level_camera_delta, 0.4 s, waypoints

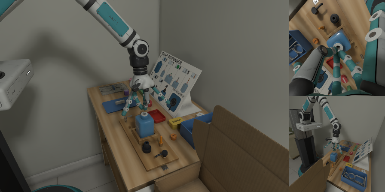R -11 449 702, 7 98 -17, -41 18 89, 5, tips 0 -10 146, 104 -34 137, 7 8 148, -7 9 147, -104 -34 137. Camera 633, -1 49 87, 100 2 0

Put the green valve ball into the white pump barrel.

R500512500500500500495t500502498i502499499m499498498r501498499l499500499
